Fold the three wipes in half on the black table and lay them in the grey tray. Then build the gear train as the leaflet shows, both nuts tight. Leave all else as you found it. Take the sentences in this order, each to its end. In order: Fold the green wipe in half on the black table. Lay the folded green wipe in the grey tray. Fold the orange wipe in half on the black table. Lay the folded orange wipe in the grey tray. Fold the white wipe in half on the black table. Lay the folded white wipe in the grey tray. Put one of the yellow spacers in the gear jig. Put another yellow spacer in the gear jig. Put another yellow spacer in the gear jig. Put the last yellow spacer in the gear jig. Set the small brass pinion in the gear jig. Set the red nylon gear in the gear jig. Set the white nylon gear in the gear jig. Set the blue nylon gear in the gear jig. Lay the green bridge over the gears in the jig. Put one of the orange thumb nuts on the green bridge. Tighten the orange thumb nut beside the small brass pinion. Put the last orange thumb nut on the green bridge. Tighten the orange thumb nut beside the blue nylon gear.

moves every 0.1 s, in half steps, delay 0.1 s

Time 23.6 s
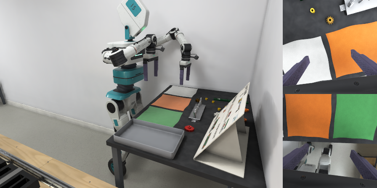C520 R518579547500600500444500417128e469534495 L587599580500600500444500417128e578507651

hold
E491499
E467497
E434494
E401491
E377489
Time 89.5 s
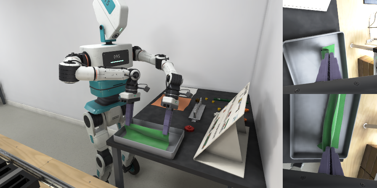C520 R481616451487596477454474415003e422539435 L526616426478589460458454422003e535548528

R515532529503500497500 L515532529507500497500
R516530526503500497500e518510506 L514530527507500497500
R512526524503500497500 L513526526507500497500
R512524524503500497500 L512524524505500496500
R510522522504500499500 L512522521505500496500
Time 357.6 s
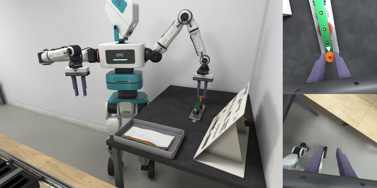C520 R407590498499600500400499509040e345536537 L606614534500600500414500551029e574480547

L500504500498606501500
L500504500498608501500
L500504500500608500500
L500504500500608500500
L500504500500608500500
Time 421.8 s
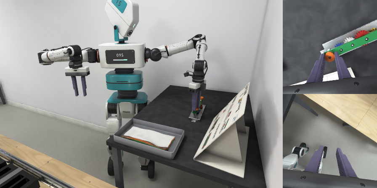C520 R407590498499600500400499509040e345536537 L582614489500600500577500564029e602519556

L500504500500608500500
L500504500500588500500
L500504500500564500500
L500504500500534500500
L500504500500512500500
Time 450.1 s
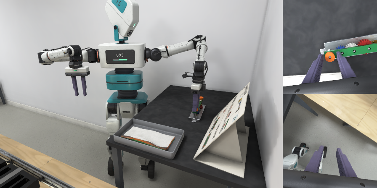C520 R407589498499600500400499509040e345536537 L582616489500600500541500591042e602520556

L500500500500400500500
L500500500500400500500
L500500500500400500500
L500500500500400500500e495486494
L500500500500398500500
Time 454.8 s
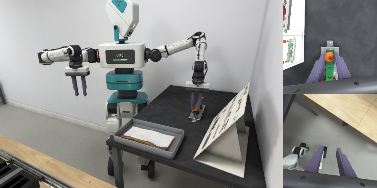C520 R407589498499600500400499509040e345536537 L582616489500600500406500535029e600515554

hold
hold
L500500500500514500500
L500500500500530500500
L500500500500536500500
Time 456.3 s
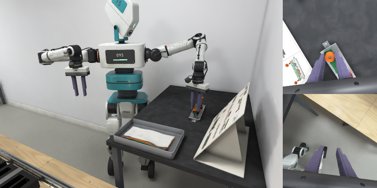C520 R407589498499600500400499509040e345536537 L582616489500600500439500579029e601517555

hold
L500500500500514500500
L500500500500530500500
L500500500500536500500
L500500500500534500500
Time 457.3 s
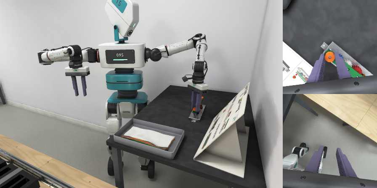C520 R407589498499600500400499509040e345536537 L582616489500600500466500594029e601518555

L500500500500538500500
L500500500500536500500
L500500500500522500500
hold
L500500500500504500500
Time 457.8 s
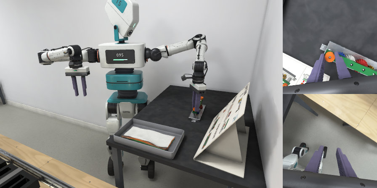C520 R407589498499600500400499509040e345536537 L582616489500600500492500600029e602519555

hold
hold
L500500500500518500500
L500500500500532500500
L500500500500538500500
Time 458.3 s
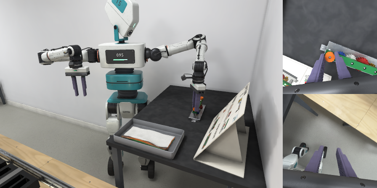C520 R407589498499600500400499509040e345536537 L582616489500600500501500600029e602519556

L500500500500538500500
L500500500500526500500
hold
hold
L500500500500516500500
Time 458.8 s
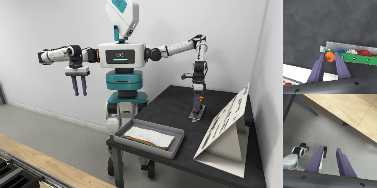C520 R407589498499600500400499509040e345536537 L582616489500600500521500598029e602520556

L500500500500532500500
L500500500500538500500
L500500500500536500500
L498500501500522500500
L498500501500510500500
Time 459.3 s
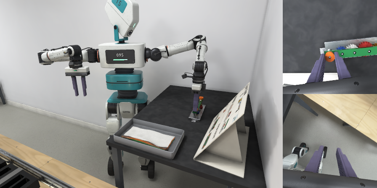C520 R407589498499600500400499509040e345536537 L582616489500600500545500589028e602521556

hold
hold
hold
L498500501500512500500
L498500501500520500500
L500500500500524500500
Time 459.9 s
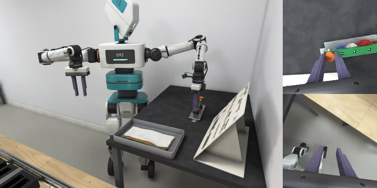C520 R407589498499600500400499509040e345536537 L582616489500600500550500587028e602521556

L500500500500524500500
L500500500500518500500
hold
hold
L500500500500512500500
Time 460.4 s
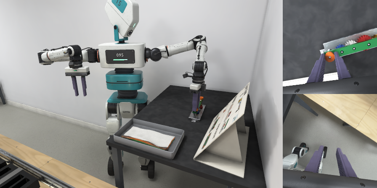C520 R407589498499600500400499509040e345536537 L582616489500600500559500580028e602521556

L500500500500522500500
L500500500500526500500
L500500500500524500500
L500500500500516500500
L500500500500510500500
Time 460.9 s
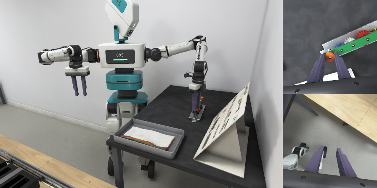C520 R407589498499600500400499509040e345536537 L582616489500600500570500571028e602521556

hold
hold
L500500500500514500500
L500500500500522500500e498494497
L500500500500524500500
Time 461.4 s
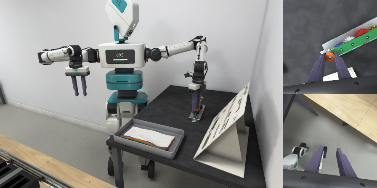C520 R407589498499600500400499509040e345536537 L582616489500600500573500568029e603521556

L498500501500524500500
L498500501500516500500
hold
hold
L500500500500512500500
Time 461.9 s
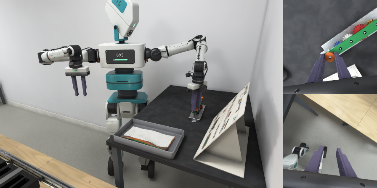C520 R407589498499600500400499509040e345536537 L582616489500600500581500558029e602521556

L500500500500520500500
L500500500500524500500
L500500500500522500500
L500500500500516500500
hold
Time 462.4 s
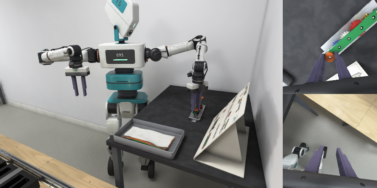C520 R407589498499600500400499509040e345536537 L582616489500600500589500545029e602521556

hold
L500500500500502500517
L500498500
hold
hold
L500500500500500500500
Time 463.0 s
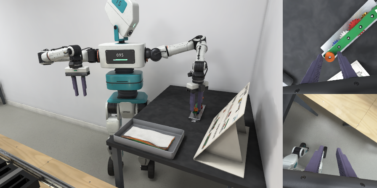C520 R407589498499600500400499509040e345536537 L582616489500600500590500543046e602521556

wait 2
L500466500
L500432500500498500511
L499424508500492500500
L496436515500486500524
L497444522500476500500
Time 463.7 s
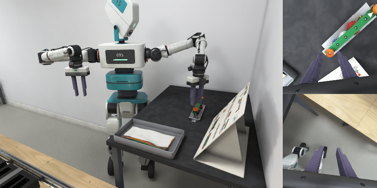C520 R407589498499600500400499509040e345536537 L582604490500600500589500546046e601515559

L496448531501470502530
L494452539501468502500
L496456545500468500500
L497460552500466500500e469454553
L496466555503468500500e469458553
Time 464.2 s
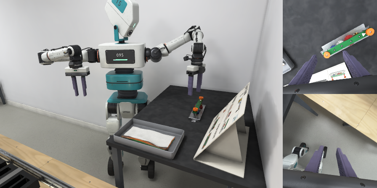C520 R407589498499600500400499509040e345536537 L581590499500600499574501568080e596504570

L498480537503480500500
hold
L502500499
hold
hold
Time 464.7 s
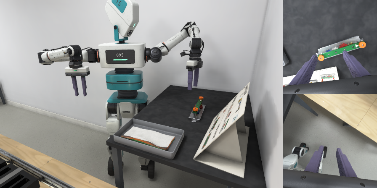C520 R407589498499600500400499509040e345536537 L581586506500600500562500578080e592498578

hold
L500500500
hold
hold
hold
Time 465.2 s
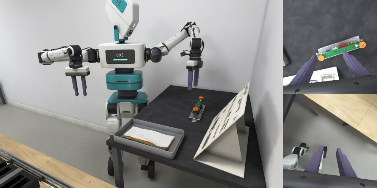C520 R407589498499600500400499509040e345536537 L581586506500600500562500578080e592498578

hold
hold
hold
hold
hold
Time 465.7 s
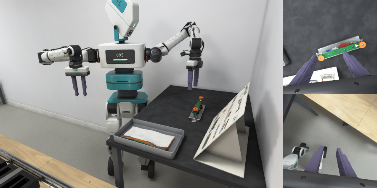C520 R407589498499600500400499509040e345536537 L581586506500600500562500578080e592498578

done
